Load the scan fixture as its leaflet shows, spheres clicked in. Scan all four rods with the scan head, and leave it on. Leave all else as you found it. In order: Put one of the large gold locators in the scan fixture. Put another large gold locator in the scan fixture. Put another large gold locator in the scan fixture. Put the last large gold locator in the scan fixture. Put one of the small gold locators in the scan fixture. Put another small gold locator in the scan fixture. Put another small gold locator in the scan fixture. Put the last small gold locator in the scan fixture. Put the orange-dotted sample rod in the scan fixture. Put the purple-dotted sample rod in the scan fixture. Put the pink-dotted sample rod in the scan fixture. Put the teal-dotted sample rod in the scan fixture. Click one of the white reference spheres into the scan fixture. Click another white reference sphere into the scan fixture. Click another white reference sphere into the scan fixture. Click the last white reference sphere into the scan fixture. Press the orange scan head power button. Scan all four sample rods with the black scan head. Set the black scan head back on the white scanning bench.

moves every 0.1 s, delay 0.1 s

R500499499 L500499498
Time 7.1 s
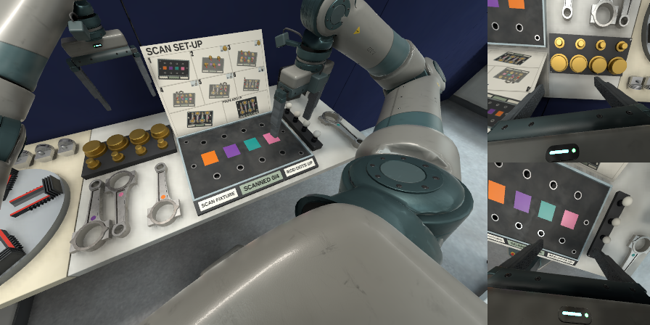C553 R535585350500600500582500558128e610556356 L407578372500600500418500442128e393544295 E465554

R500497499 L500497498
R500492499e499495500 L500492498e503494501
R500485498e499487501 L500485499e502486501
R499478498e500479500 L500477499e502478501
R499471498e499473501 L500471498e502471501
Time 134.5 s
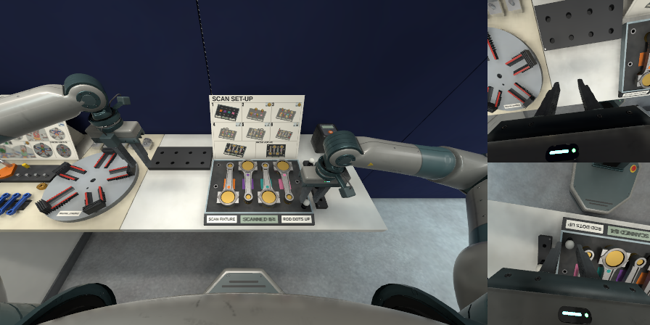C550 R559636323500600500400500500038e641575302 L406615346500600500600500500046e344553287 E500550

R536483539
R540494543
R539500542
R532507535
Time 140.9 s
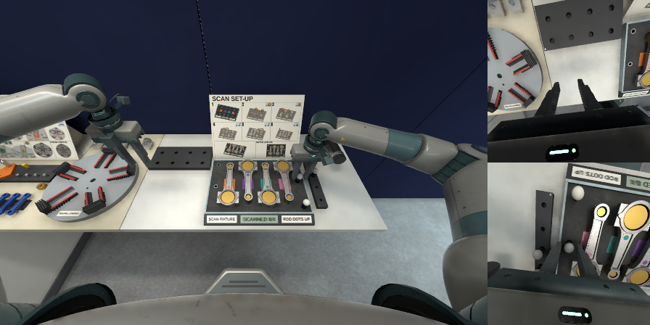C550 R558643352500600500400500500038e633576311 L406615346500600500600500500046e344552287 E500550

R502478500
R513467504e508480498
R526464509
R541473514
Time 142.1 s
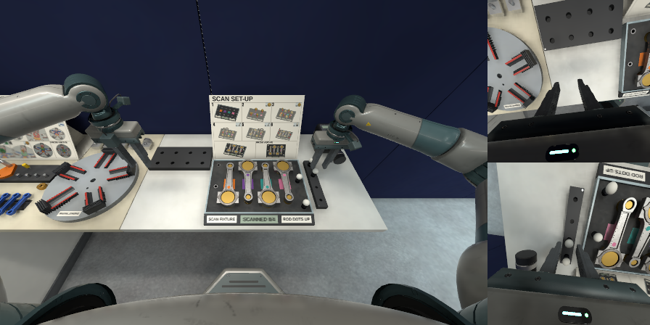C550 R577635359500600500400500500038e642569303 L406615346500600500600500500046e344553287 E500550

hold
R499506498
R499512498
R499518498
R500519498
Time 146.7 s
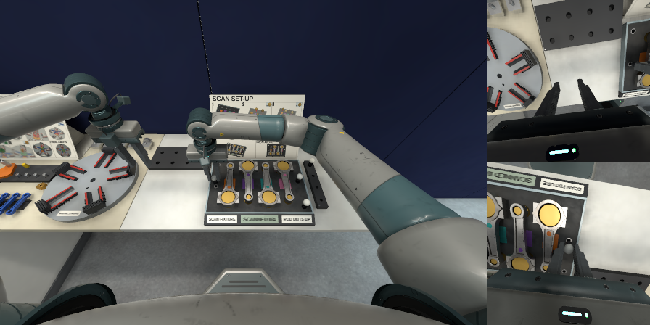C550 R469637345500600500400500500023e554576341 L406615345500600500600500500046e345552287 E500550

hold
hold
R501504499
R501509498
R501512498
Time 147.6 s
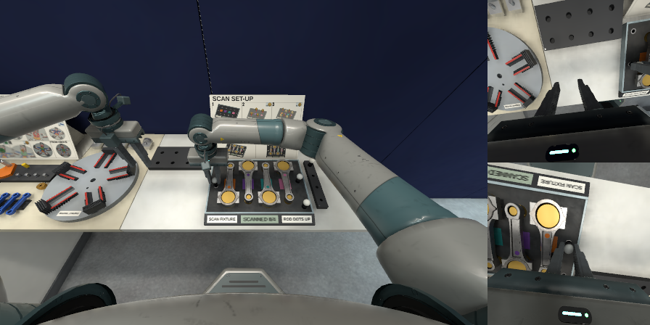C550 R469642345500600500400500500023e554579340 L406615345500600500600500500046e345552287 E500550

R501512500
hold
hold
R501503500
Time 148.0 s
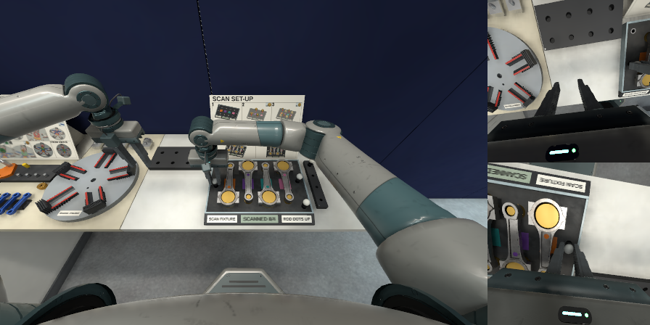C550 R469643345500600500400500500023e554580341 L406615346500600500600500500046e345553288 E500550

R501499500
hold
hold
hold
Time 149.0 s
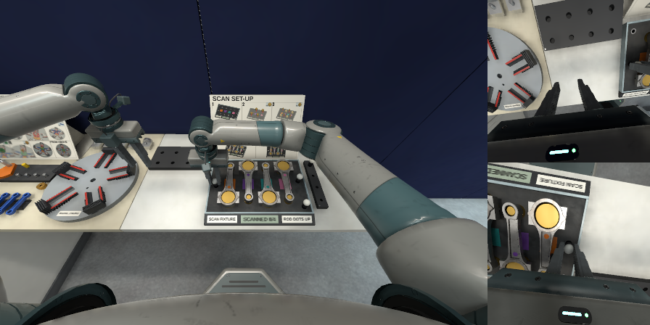C550 R469643345500600500400500500023e554580340 L406615345500600500600500500046e345552287 E500550

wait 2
R501498499
R501490499
R501479500
R511468503
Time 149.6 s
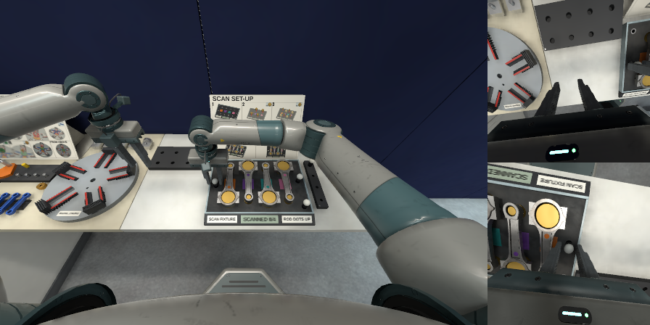C550 R469642345500600500400500500038e554580340 L406615345500600500600500500046e345552287 E500550

R525463506
R543470510
R557481513
R565492516
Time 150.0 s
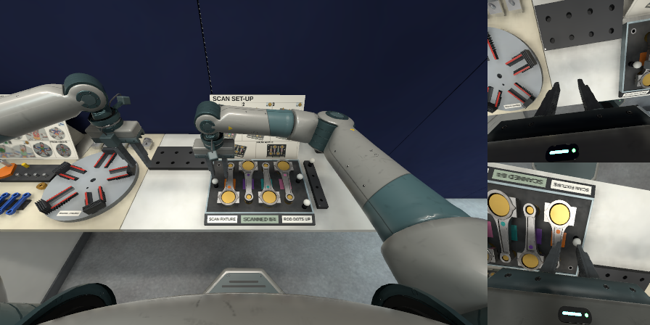C550 R478632347500600500400500500038e560574342 L406615345500600500600500500046e345552287 E500550

R568497517
R569499517
R569499516
R569499516
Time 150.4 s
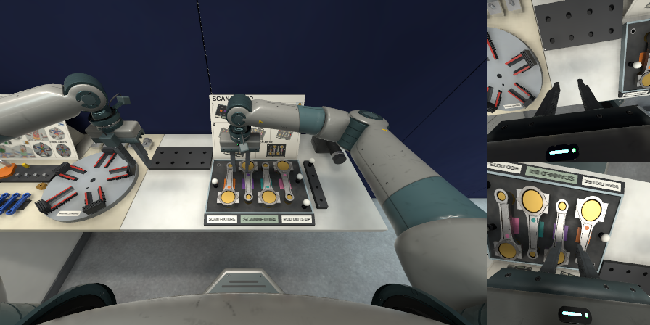C550 R499631353500600500400500500038e580572340 L406615345500600500600500500046e345552287 E500550

R569499516
R569499517
R569499517
R569499517
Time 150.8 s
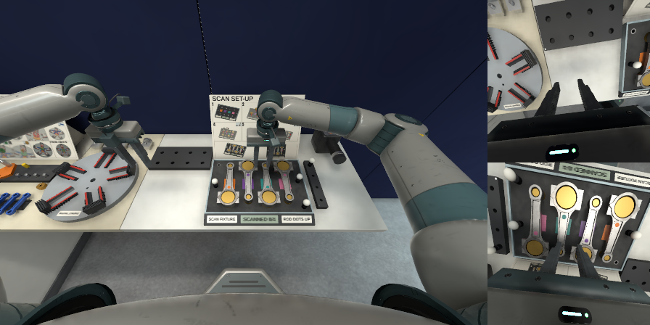C550 R520631359500600500400500500038e599571334 L406615345500600500600500500046e344552287 E500550

R569499517
R569499517
R570499517
R570500516
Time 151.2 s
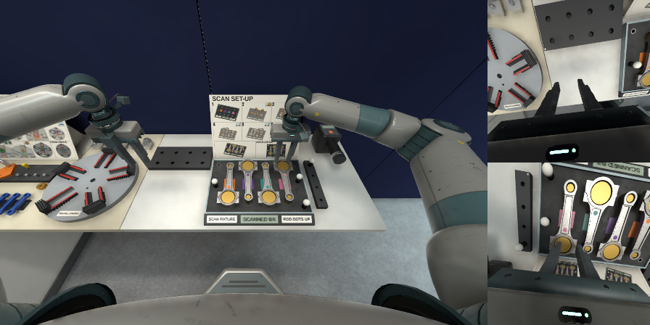C550 R542631364500600500400500500038e615570326 L406615345500600500600500500046e344552287 E500550

R569500516
R567500516
R564501516
R554506513
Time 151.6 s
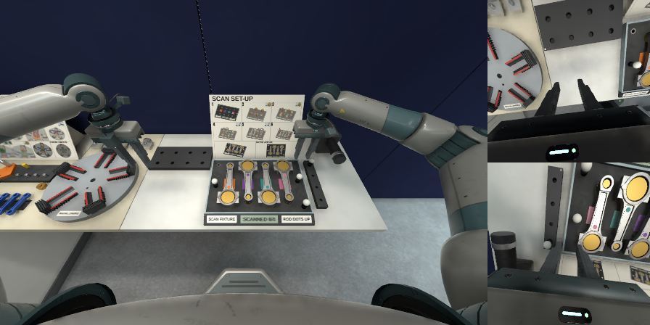C550 R564631370500600500400500500038e628568317 L406615345500600500600500500046e344552287 E500550

R541511509
R525511505
R512508502
hold
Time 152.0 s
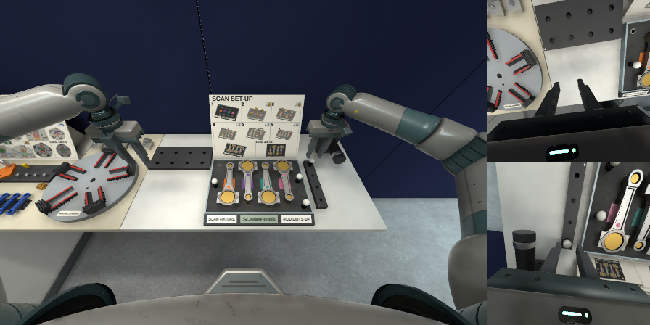C550 R576634373500600500400500500038e634568311 L406615345500600500600500500046e344552287 E500550

hold
hold
R501506500
R501512500
R501518500e498505501
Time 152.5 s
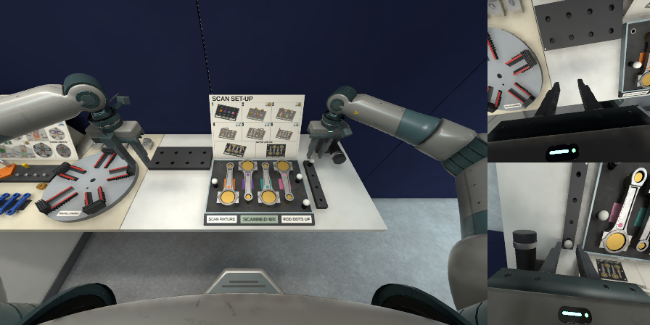C550 R577635374500600500400500500038e635569311 L406615345500600500600500500046e344552287 E500550

R500519500
R500517500
R500514499
hold
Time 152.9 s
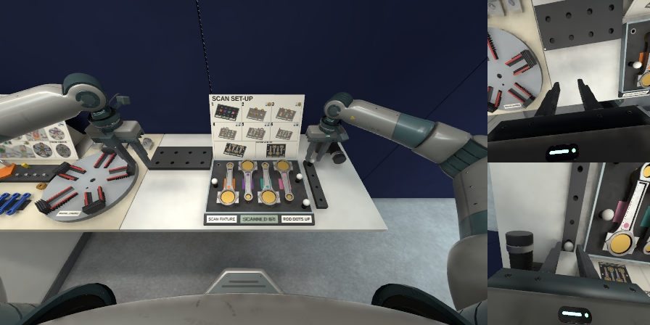C550 R577641374500600500400500500038e634570311 L406615345500600500600500500046e344552287 E500550

R500504499
hold
R500500499501500500462
R500499499
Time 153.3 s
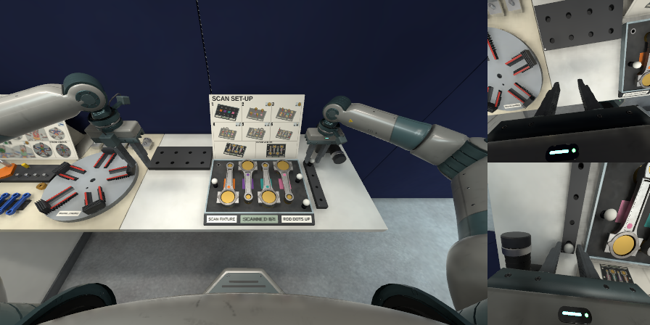C550 R577643374500600500400500500038e634571311 L406615345500600500600500500046e344552287 E500550

hold
hold
R500497499
R500486499
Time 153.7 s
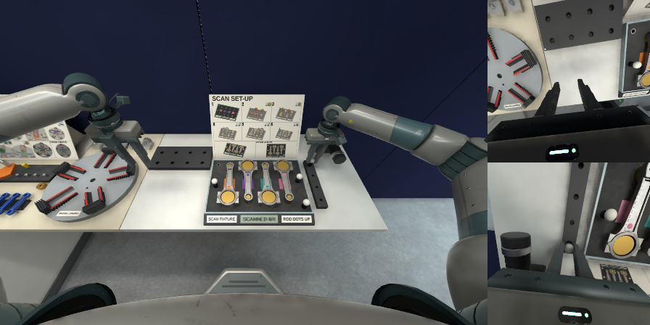C550 R577643374500600501400500500023e634571311 L406615345500600500600500500046e344552287 E500550

R499473499
R494456500
R486448499
R467454499
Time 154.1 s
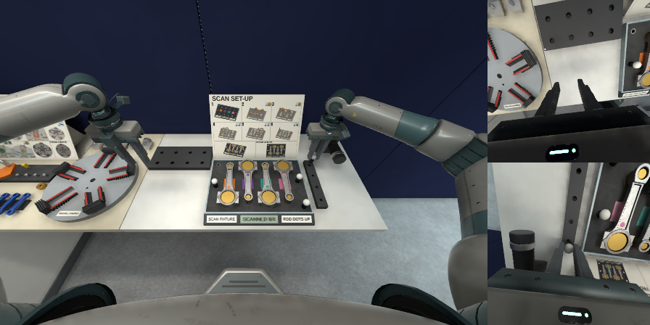C550 R576635374500600501400500500023e635569311 L406615345500600500600500500046e344552287 E500550

R448469499499500500500
R433485500
R426494500
R424498499
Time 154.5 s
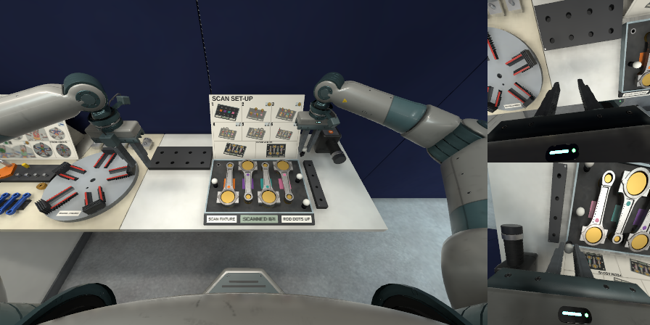C550 R560625374500600500400500500023e627565319 L406615346500600500600500500046e344552287 E500550

R424499499
R425498499e443500533
R425498499
R424498500
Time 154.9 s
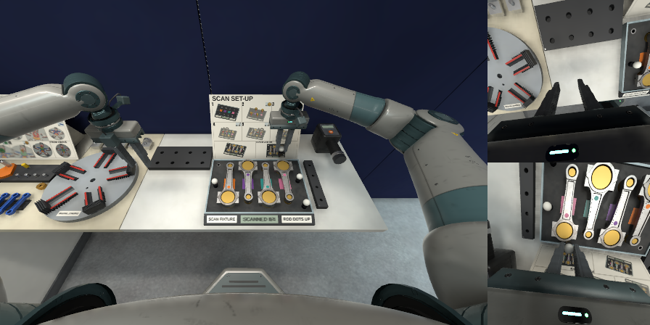C550 R536625374500600500400500500023e611566330 L406615345500600500600500500046e344552287 E500550

R424499499
R424499499
R425499499
R425499499
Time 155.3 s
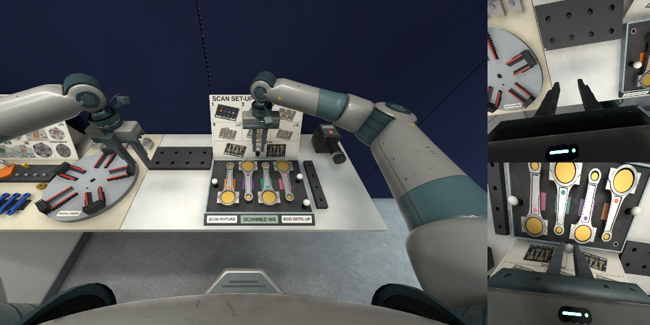C550 R511625374501600499400501500023e591566338 L406615345500600500600500500046e345552287 E500550

R425499500
R425499499
R426501499
R434512499
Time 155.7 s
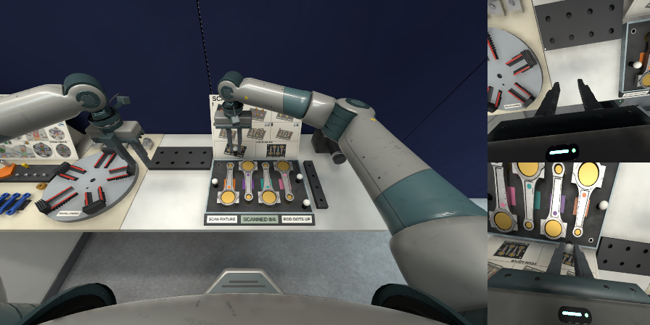C550 R487625374501600499400501500023e568565343 L406615345500600500600500500046e345552287 E500550

R445523499
R465532499
R482532499
R495524499
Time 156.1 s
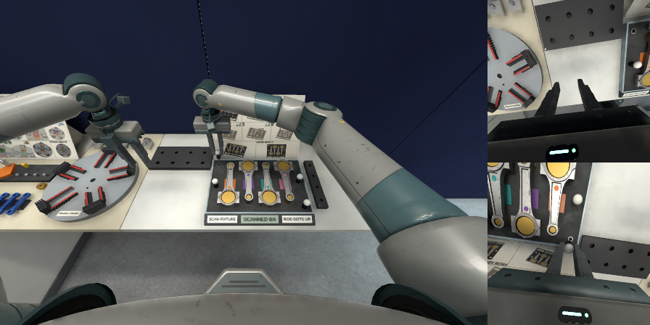C550 R470632374501600499400501500023e550567342 L406615345500600500600500500046e345552287 E500550

R500513500
R501505499
hold
hold
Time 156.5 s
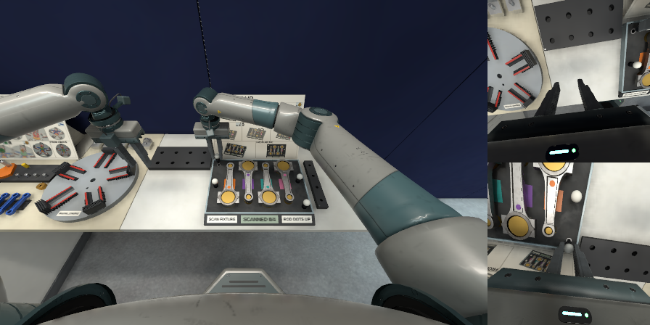C550 R469637375500600500400500500023e548571342 L406615345500600500600500500046e345552287 E500550

hold
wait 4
R502498498
hold
hold
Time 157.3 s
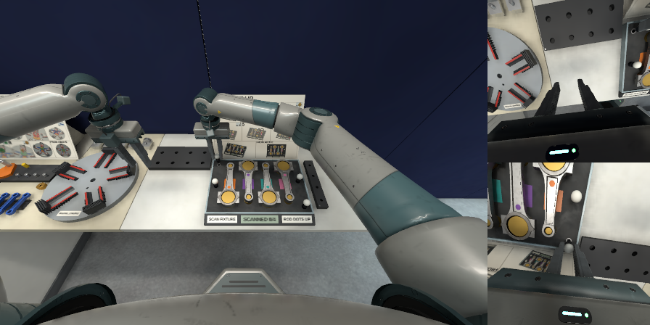C550 R469637374500600500400500500023e548571342 L406615345500600500600500500046e345552287 E500550

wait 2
R501504500
R501509500
R501513500
R500512500
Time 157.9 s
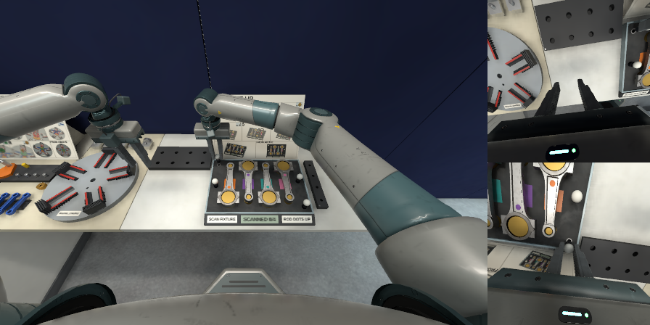C550 R470638375500600500400500500023e548572342 L406615345500600500600500500046e345552287 E500550

R501512499
R501512499
R501515499
R501518499
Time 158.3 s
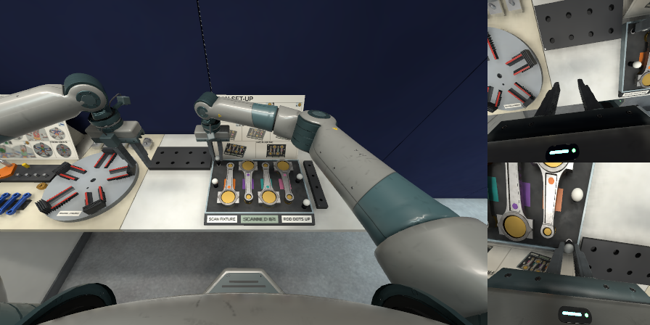C550 R469641375500600500400500500023e548573342 L406615345500600500600500500046e345552287 E500550

hold
hold
R504510500
R504505499
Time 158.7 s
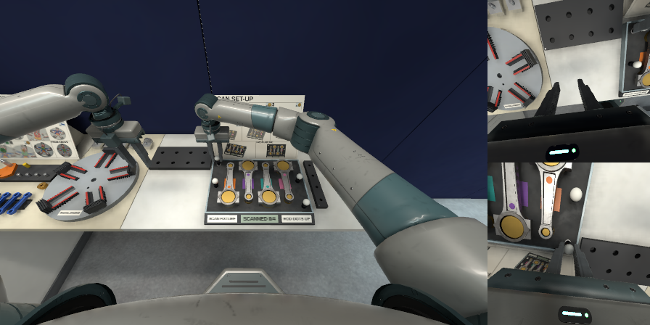C550 R469642376499600500400499500023e547574342 L406615346500600500600500500046e345553288 E500550

R504504499
hold
hold
hold
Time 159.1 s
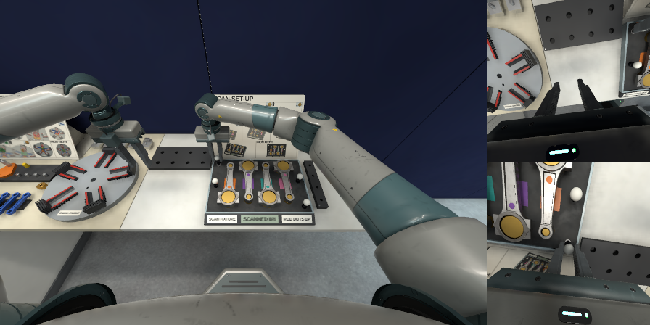C550 R469642375499600500400499500023e548574341 L406615346500600500600500500046e345552287 E500550

R504501499
R504498499
hold
R502497499
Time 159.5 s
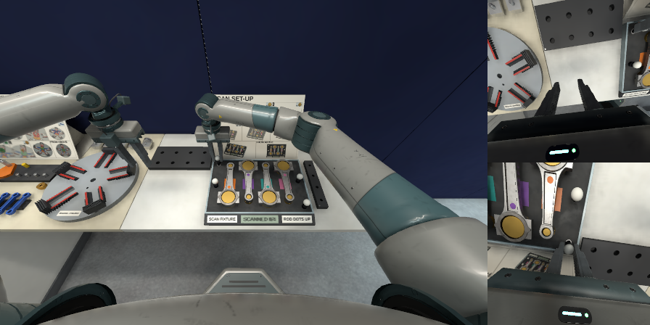C550 R469642375500600500400500500023e548574341 L406615345500600500600500500046e345552287 E500550

hold
hold
hold
R501499499
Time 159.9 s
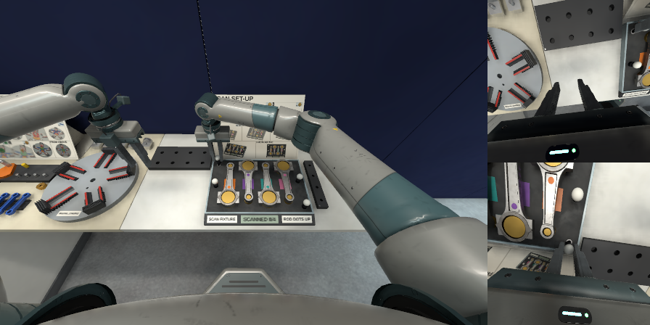C550 R469641375500600500400500500023e548573341 L406615345500600500600500500046e345552287 E500550

R501500499
R501502499
R501503499
R501504499
R501504499
hold
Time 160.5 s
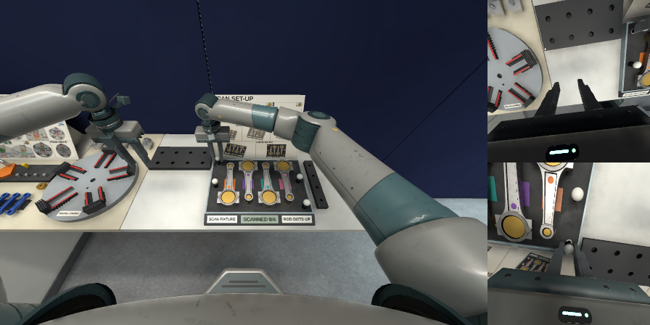C550 R469642375500600500400500500023e548573341 L406615345500600500600500500046e345552287 E500550

hold
R501503499
hold
R501503500
R502502499
R502502498
R501503498
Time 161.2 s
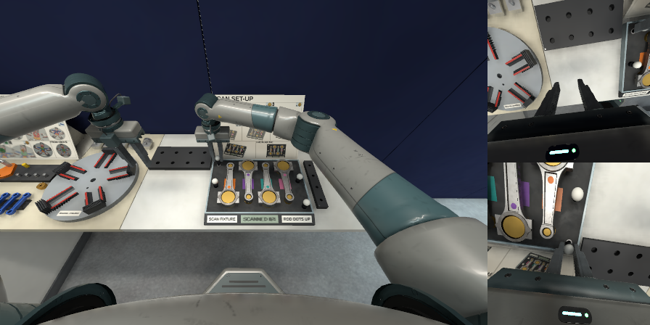C550 R469642375500600500400500500023e548573341 L406615346500600500600500500046e345552287 E500550

hold
R500502498
R500502499 L501499499
hold
R500503500
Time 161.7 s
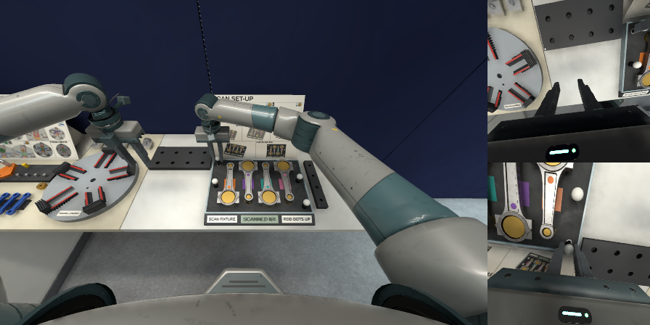C550 R469642375500600500400500500023e548573341 L406615345500600500600500500046e345552287 E500550

R501503500
hold
R502502501
hold
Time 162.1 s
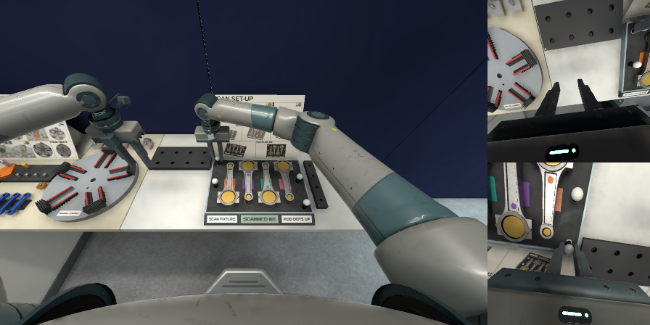C550 R469642375500600500400500500023e547573341 L406615346500600500600500500046e345552287 E500550

R503502500
R504503499
R504503498
R504503497
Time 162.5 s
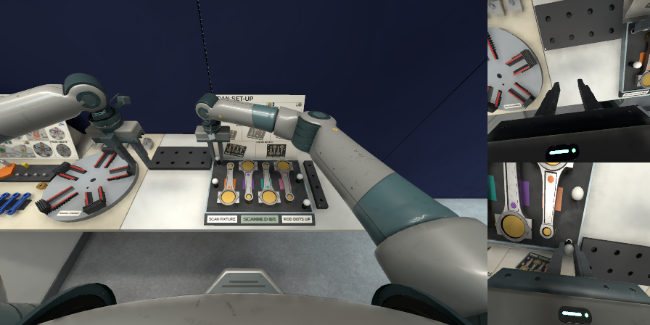C550 R470642375500600500400500500023e548573341 L406615345500600500600500500046e345552287 E500550

R504502496
hold
R503503497
R502503497
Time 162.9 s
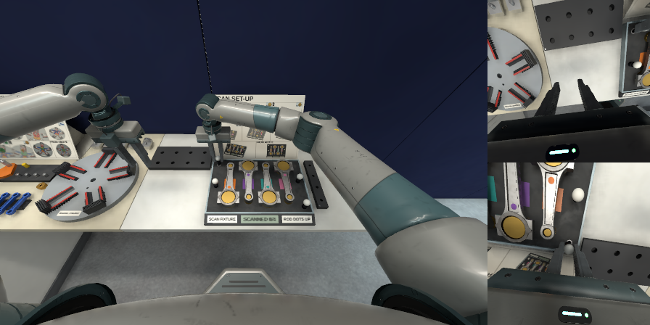C550 R470642375499600500400499500023e549574341 L406615345500600500600500500046e345552287 E500550

R500503498
R500503498
R499503498
R499502499
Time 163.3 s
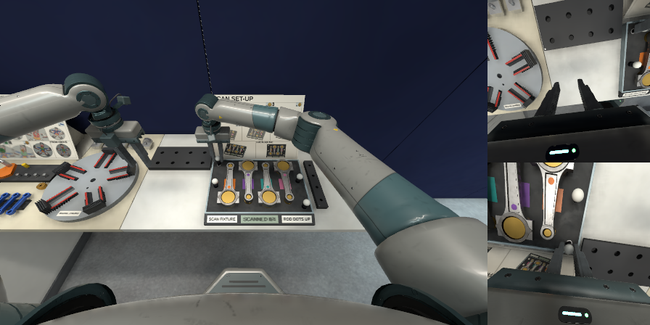C550 R470642374500600500400500500023e548574341 L406615345500600500600500500046e345552287 E500550

R498502499
R497503500
R497502501
hold
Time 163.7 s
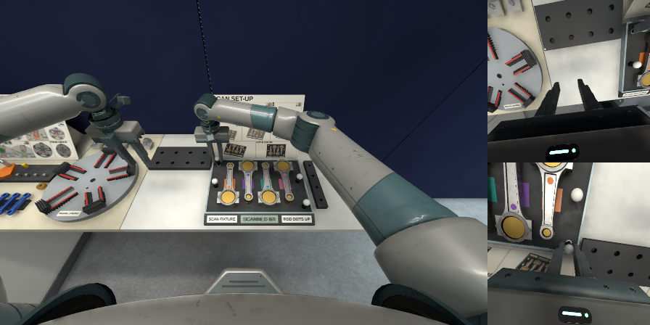C550 R469642375501600500400501500023e547573341 L406615345500600500600500500046e345552287 E500550

R499502501
R500503502
hold
R501502501
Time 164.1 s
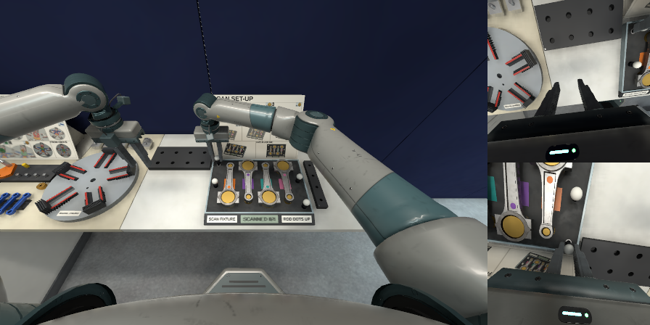C550 R469642375501600500400501500023e546573341 L406615346500600500600500500046e345552287 E500550

R502502501
hold
R503502500
R505503499
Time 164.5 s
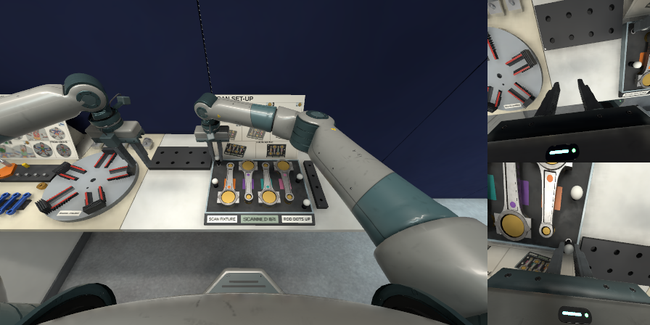C550 R469642376500600500400500500023e547573341 L406615345500600500600500500046e345552287 E500550

R505502499
R506502499
R506503498
hold
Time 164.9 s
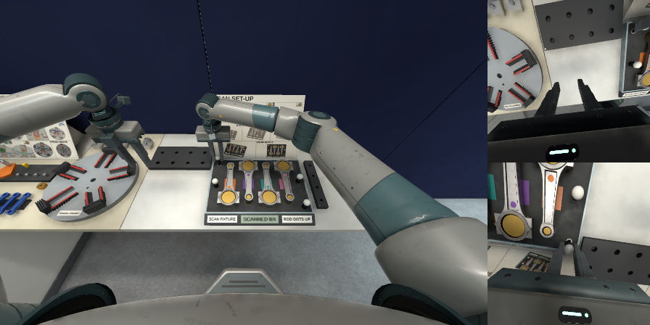C550 R470642376499600500400499500023e548573341 L406615345500600500600500500046e345552287 E500550

R505503497
R504503496
hold
R504503496
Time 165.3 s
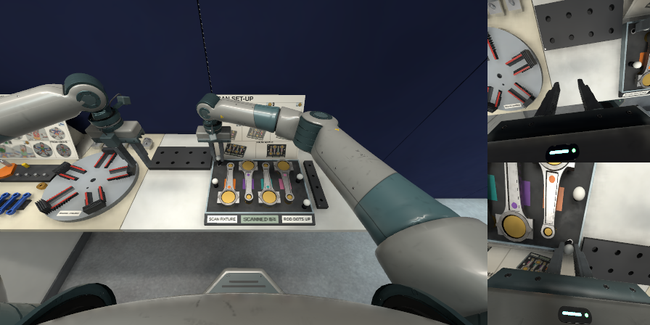C550 R470642375499600501400499500023e549574341 L406615345500600500600500500046e345552287 E500550

R503503497
R503503497
R502503497
R501503497
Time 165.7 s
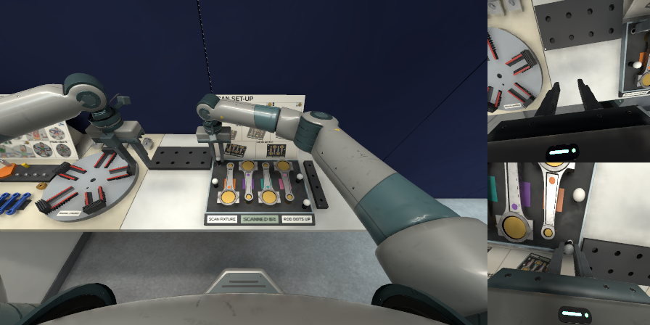C550 R470642375499600501400499500023e550574341 L406615345500600500600500500046e345552287 E500550

R501503496
R500503497
R499503497
hold
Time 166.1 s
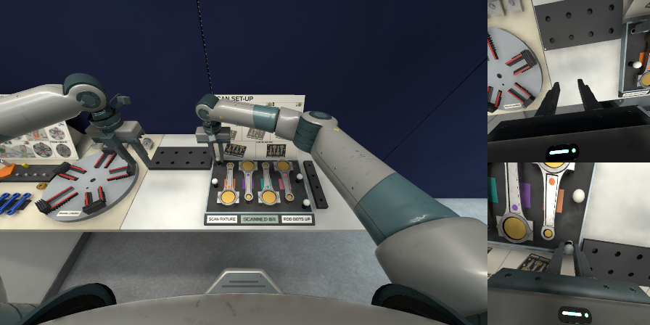C550 R470642374500600501400500500023e549574341 L406615345500600500600500500046e345552287 E500550

R498502498
R496502498
hold
R496503498
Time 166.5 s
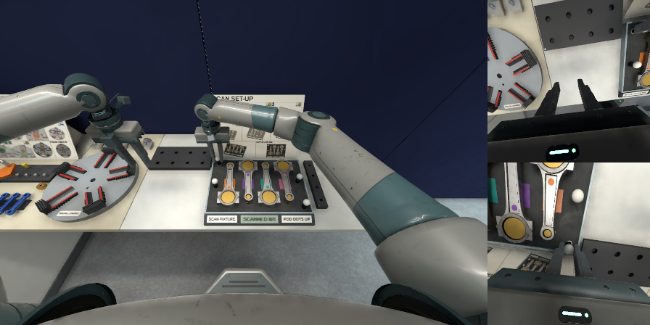C550 R469642374501600500400501500023e548573341 L406615345500600500600500500046e345552287 E500550

R499502499
R501502499
R503501500
hold
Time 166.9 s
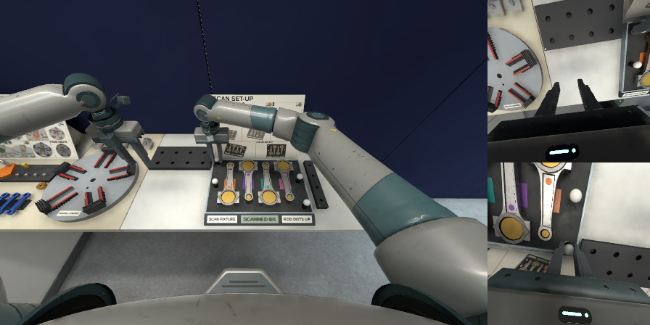C550 R469643374500600500400500500023e547574341 L406615345500600500600500500046e345552287 E500550

R503502500
R502503499
R502504499
R502504499500500500500
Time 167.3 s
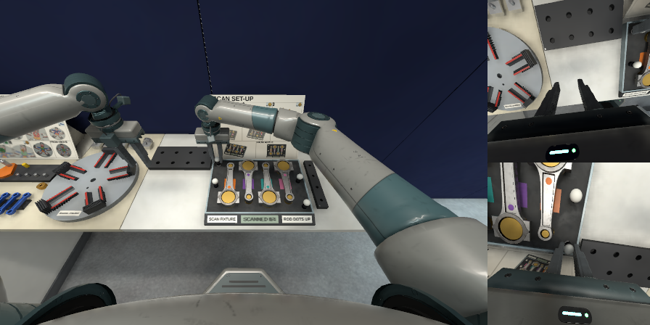C550 R469643374499600500400499500023e548574341 L406615345500600500600500500046e345552287 E500550

R501504499
R501504499
R501505499
R501505499500500501500
